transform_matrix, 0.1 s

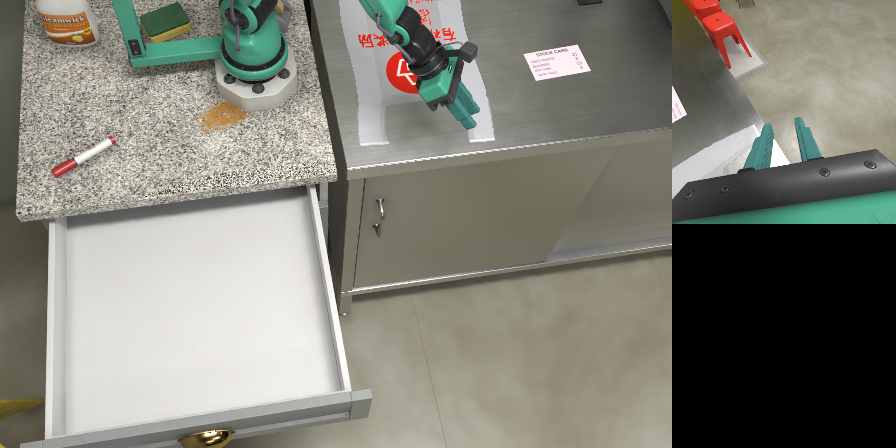R 262 373 286, 40 57 -71, 89 -42 16, 30. Camera 1026 -29 1374, -47 10 -88, 16 99 2
matrix: 0.207 0.891 0.404 0.262 0.701 -0.423 0.574 0.373 0.683 0.165 -0.712 0.286; gripper: 0.030

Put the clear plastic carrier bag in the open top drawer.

matrix: 0.280 0.898 0.340 0.223 0.658 -0.437 0.613 0.401 0.699 0.052 -0.713 0.234
